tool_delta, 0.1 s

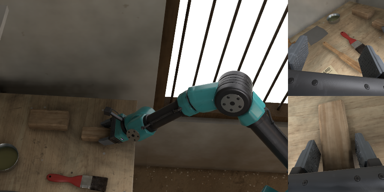R -85 1449 777, -78 62 3, 4 1 100, 65. L -32 1244 418, -79 19 59, 61 41 68, 94. Camera 2360, 4 83 55, 100 -5 0

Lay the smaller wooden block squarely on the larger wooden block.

R500500500500500500460
